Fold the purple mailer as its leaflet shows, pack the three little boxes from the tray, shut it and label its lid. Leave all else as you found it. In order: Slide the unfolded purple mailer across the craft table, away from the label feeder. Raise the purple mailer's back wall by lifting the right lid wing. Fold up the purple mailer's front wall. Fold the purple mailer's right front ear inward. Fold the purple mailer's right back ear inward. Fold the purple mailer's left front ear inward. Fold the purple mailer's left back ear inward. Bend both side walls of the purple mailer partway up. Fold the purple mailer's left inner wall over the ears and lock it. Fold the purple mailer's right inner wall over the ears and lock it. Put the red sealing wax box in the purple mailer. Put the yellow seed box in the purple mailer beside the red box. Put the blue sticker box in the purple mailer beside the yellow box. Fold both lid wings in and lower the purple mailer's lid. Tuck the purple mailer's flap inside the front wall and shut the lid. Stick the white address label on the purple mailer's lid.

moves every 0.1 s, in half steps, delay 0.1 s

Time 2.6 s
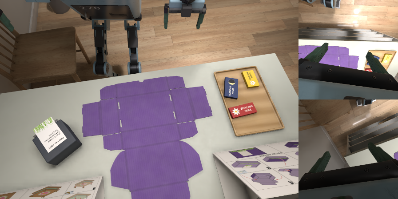C565 R353643392499600500600501496110e304600451 L531643393501600500600499497110e579595452

hold
B501502501
B504507505
B508514511
B512520516
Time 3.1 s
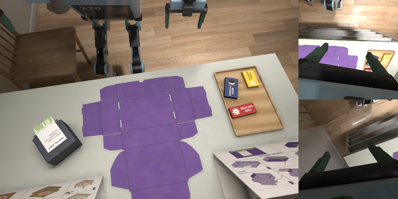C565 R355643390499600500600501497110e306600449 L533643393501600499600499498110e581595452

B515526519
B517530522
B518533525
B519535527
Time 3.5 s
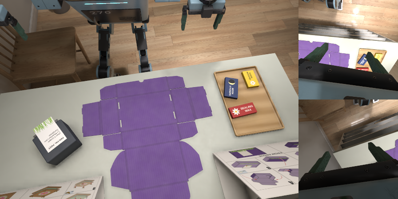C565 R372643378499600500600501503110e317600435 L549643391501600500600499504110e592595454

B519535527
B519533525
B517530523
B515526520
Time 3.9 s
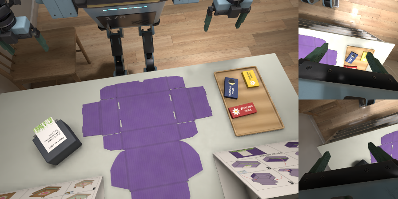C565 R394643364499600500599501511110e336600417 L570643391501600500599499512110e608595457

B512521516
B508515511
B504507506
hold
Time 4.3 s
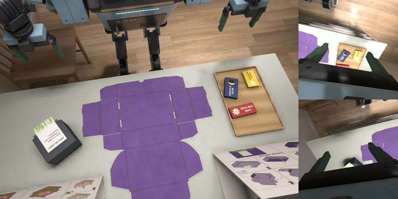C565 R407643357499600500599501515110e348600406 L582643392501600500599499516110e618595460

hold
hold
hold
hold
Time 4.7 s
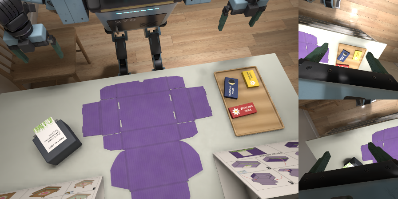C565 R407643357499600500599501515110e348600406 L581643392501600500599499516110e618595460

hold
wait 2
R503500500500502497500
R510502502502506493500
R515504502503510489500
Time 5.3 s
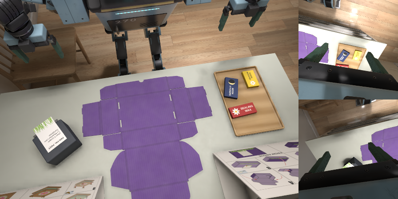C565 R407643357500600500599500515110e348600406 L582643392501600500599499516110e618595460

R521504505504514483500e496508504
R527502505507518478500e493512507
R534500504508522473500e491516505
R542498505511526468500e491518505
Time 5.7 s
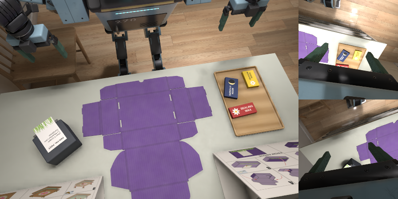C565 R411643358512599503599488505110e347602406 L582643392501600500599499516110e618595460

R548494505513532464500e488524508
R552488503517536460500e487530507
R557480502522538456500e487530507
R558472498527542450500e487534507
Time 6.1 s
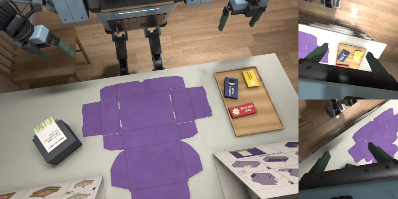C565 R421642359538592506591463480110e345607407 L582643392501600500599499516110e618595460

R560462494533544448500e487538504
R558450490542546445500e487544498
R554440482548548442500e489542500
R548432475556548440500e490544498
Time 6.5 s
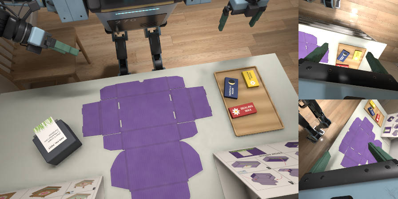C565 R434634358572569507560444443110e343614408 L582643392501600500599499516110e618595460

R540424466565546437500e492548494
R529420457572544436500e495548491
R518418446579540432500e496554487
R507420437586536431500e498554483
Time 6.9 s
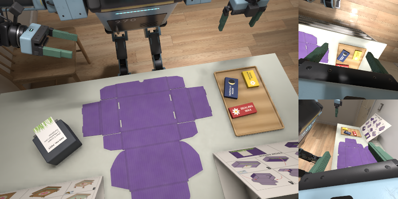C565 R443619351596527500510464407110e341623407 L582643392501600500599499516110e618595460

R494428426595530432500e501552480
R485442416600524432500e504550475
R478460406606518429500e505550473
R477480401609514429500e511546468
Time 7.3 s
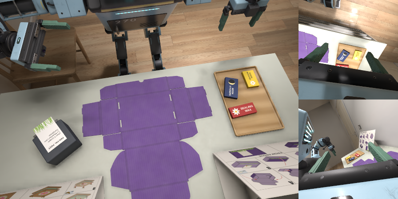C565 R442603336596484479486535407110e341634403 L582643392501600500599499516110e618595460

R480504399613508431500e513544467
R486526399615504432500
R495546404617502435500
R508564414616500440500
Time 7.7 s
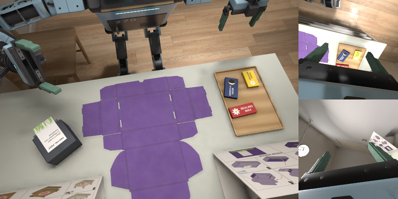C565 R438603314580467450517592465110e344644396 L582643392501600500599499516110e618595460

R517570433608502446500
R523574449602504455500e521516458
R528572466595506464500e520502460
R532570481587508471500e521496461
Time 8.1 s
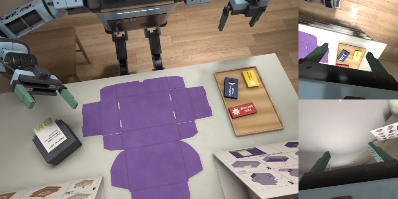C565 R441618299569487429554575538110e348648387 L582643392501600500599499516110e618595460

R531570498583510478500e520490465
R529570511581510485500e518484467
R529570522578510490500e520480465
R526566534574512494500e521478467
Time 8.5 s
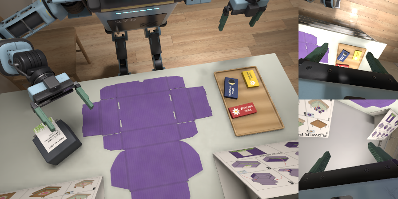C565 R447633297564522427568528568110e353646379 L582643392501600500599499516110e618595460

R521564543571516500500e520476468
R514560550565516505500e520474471
R508554556560516509500e522474471
R499546558556518514500e518472475
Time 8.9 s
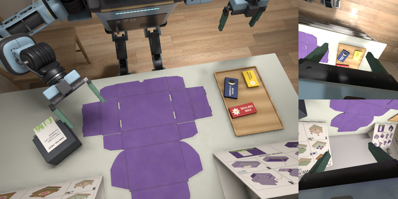C565 R452647306558556441576491565110e357642373 L582643392501600500599499516110e618595460

R492540559552520518500e521468475
R486532559546520520500e516470479
R482526557540518523500e518468481
R477522554536518524500e513472485
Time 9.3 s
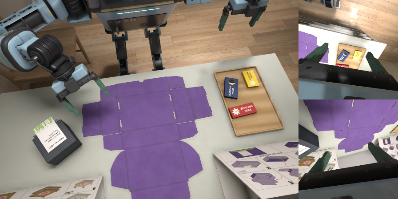C565 R451655319543581460586478546110e360635368 L582643392501600500599499516110e618595460

R474514551532516522500e513474488
R471510546527516524500e512476489
R472504540523516522500e515474489
R476502536519514521500e510478491
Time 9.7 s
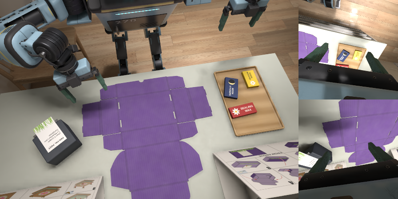C565 R446659330524594477594484530110e363630365 L582643392501600500599499516110e618595460

R476500530515512519500e512480495
R478498526513510518500e509482495
R482496522511508515500
R485496516507506510500
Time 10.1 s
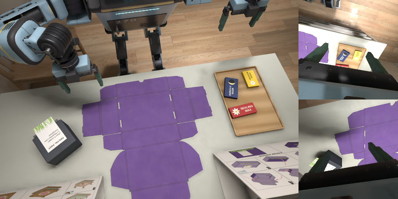C565 R440659337508599488598494519110e365625364 L582643392501600500599499516110e618595460

R488498511504504507500
R494500505503502506500
hold
R500500500
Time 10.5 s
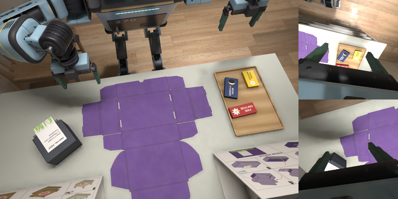C565 R438658339502600491599500516110e366624363 L582643392501600500599499516110e618595460

hold
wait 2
L501500499
L506502497498498504500
L510504496497494506500
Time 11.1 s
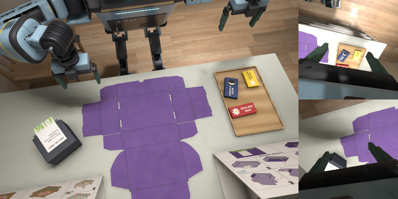C565 R438658339501600491599500516110e366624363 L582643392501600500599499516110e618595460

L514508492495492507500
L516510491495492510500
L518512487494490514500
L520516484492490515500
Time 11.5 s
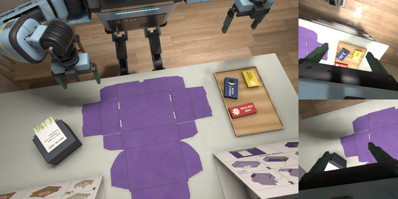C565 R438658339501600491599500516110e366624363 L585645391494600496597507522110e621601461

L519522480494490517500
L517526477496490517500e519554494
L514530471495490518500e519562488
L510534466495492518500e519570480
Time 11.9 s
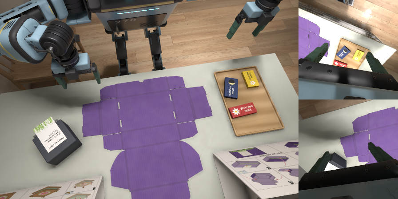C565 R438658339501600491599500516110e366624363 L589650386482598491594520529110e625613461

L503536462496496517500e518574467
L495540456499498517500e517572457
L486542450499500517500
L478542447501502513500e508562438
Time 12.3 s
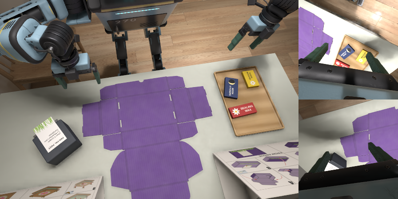C565 R438658339501600491599500516110e366624363 L589658377469594488589533531110e629628454

L470540444501506510500e503558429
L460536439501508507500e496544419
L453534440503510503500e493532419
L450530443504512499500e487522412
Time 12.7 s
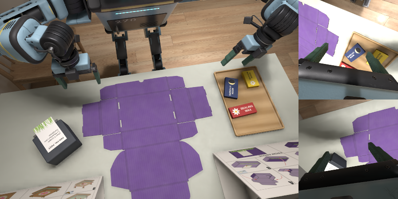C565 R438658339501600491599500516110e366624363 L582667365462592492588539527110e629641439

L448526444503512494500e482514413
L447522446502512490500e479502416
L448520450500512489500e475490417
L452516454501512486500e473486424
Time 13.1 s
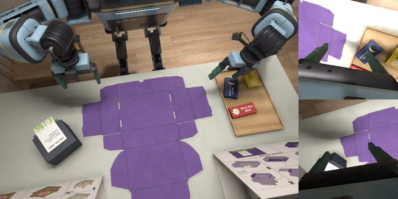C565 R438659339501600491599500516110e366624363 L571672353466594497592534520110e626643421

L456510459499512484500e472482431
L460508463501512483500e471476437
L467508468499510482500e471474442
L473504471498508483500e475474455
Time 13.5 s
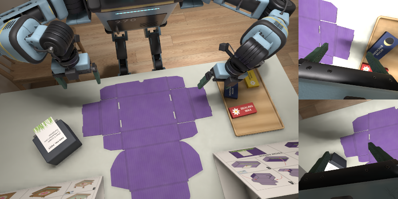C565 R438659339501600491599500516110e366624363 L562674344477597501597523512110e620640405

L478502476498506486500e476474462
L484500480498504486500e479476468
L489502485498504489500e481484474
L492498488498504491500e488486484
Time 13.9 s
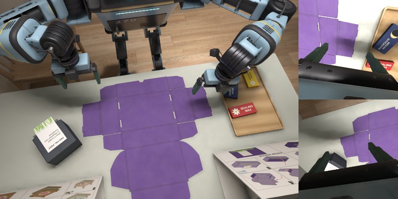C565 R438659339501600491599500516110e366624363 L557675339488599500599512507110e614634396

L496500493e493488493
L497500497500500497500e497492497
Le500498500
hold
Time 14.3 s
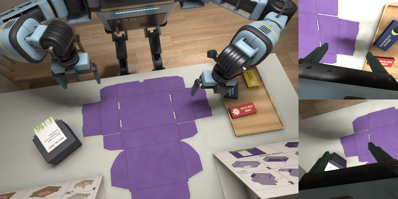C565 R438659339501600491599500516110e366624363 L557675337492600500599508506110e612632394

hold
R493536463506496497460 L506530500500500500460
R486570426510490493460 L510558502500500500460
R482588407513486491460 L506574500501500501460
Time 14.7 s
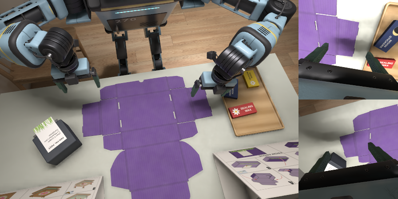C565 R437663334503600494598498518102e366625363 L557679338492600499599508506102e613633394

R484590412512486492465 L500566500499500501465
R490602439509490495500e512538489 L499540501
R499608466e506538495 L499514501500500500500
R501572486500498497500e501526499
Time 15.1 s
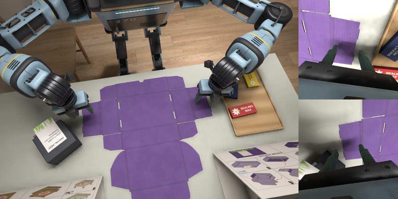C565 R434684319507600503596492526060e367635361 L558690338491600499599509506060e614639395

R500526494
hold
hold
R501518499 L501518499
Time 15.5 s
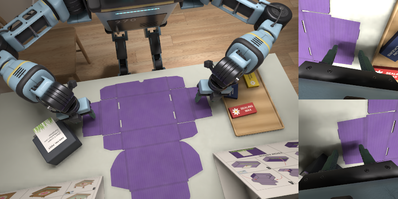C565 R434690317508600502596491526060e367638361 L557690338491600499599509506060e613639395

R503534497 L503532500
R501532499 L503528500
R499516499 L500516500
hold
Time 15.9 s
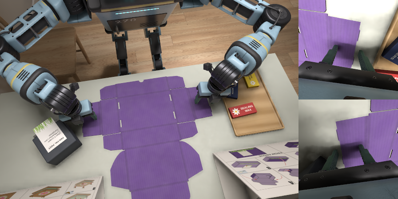C565 R435694317508600502596492526059e368640361 L558694338492600499599508506060e613641395

L500510500
hold
hold
R506506500 L493506498
R511500500 L487502498e497492494
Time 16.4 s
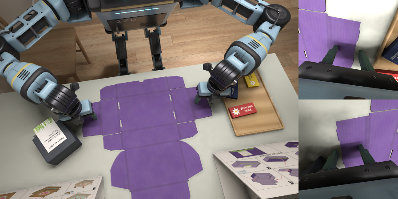C565 R435695317508600502596492526059e368640361 L558694338492600499600508506060e613641395

R518500502 L483500496e495492491
R518500502 L480500496
R513500502
R508500503 L493500501
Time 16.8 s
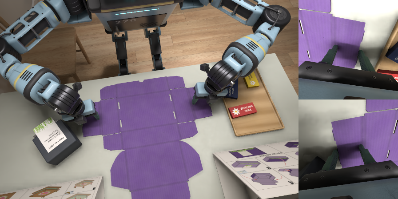C565 R437694317508600502596492526060e369640359 L555694337492600500600508506061e612640393

R509500516 L495500513
R510500532 L498500527
R511500547 L500500541500502503500
R513500556500500497500e487496512 L499500550
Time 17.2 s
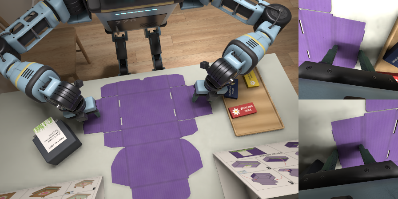C565 R438695321507600502596492526061e369640360 L556694341493600499600507506061e613640395

R513500559e485494514 L501500554
R512500557 L501500551500502503500
R511500550 L501500545
R510498540501500499500 L499498537
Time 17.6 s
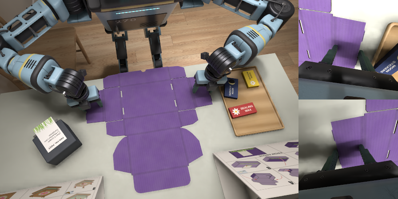C565 R439695333507600501596493525061e365640363 L557694351493600499600507506061e618640402

R510494526 L495494521
R509490510 L493490507
R510484502 L492484500
R510480502502498496500 L490482498
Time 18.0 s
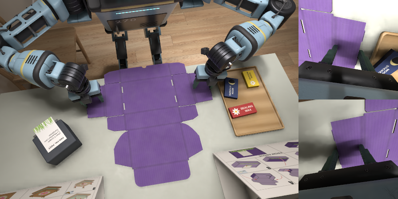C565 R440693337507600502597493524061e365640364 L557693355493600500600507506061e620640405

R510486502 L490486498
R510494502
hold
hold
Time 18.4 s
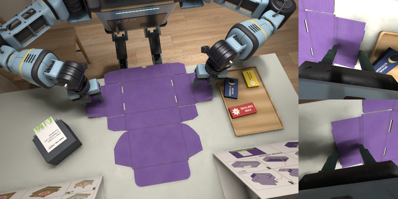C565 R440691337507600502597493524061e365639363 L557691355493600500600507506061e620639405

L492500500
R507500502500498497540 L494500500498502504539
R497496500500498497540 L503496500
R486492497500498497540 L515492502500502503500
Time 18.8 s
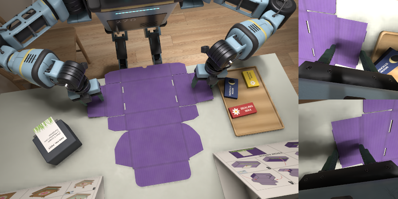C565 R441691337507600502597492525068e365639363 L557691355492600499600508505078e620639405

R487480498499500499535 L513480502
R502470493500496500500 L494470500499500499500
R531476466500474500500 L453478500490496495500
R556490434500448500500e567492443 L415494499482494495500e470494446
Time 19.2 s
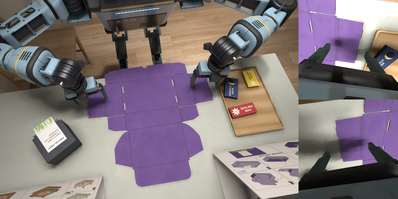C565 R440686335508600502596492528110e364637364 L557686355492600498600508505100e620637406

R570498419499436501500 L397502497478494493500e456494429
R573496417499436501500 L395500499475494493500
R573496419499436501500 L392500501475494493500
R571496418497436500500 L394500500475492493500
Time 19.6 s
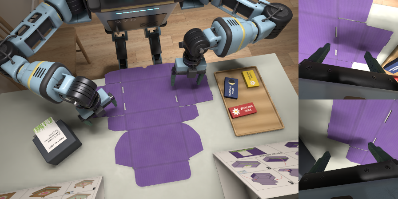C565 R455685318506600505573492568110e381636352 L535686355498598480600504509100e611636392

R571496415496436501500 L394500500476492495500e402494414
R571496415496436501500 L398502502478494493500
R570498419497438500500 L415518499480494494500
R565500423497444500500 L435536500483496496500
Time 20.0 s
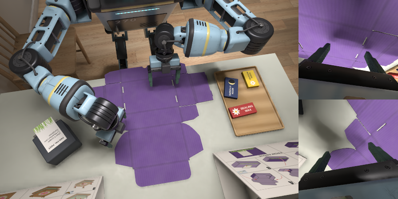C565 R470684300502600506534494594110e403636343 L513686355505593463599500513100e590636374

R550516427497460500500 L462534500
R532536432497478500500 L486518502497500500500
R518546443497488500500 L497508500
R510542466 L500506500
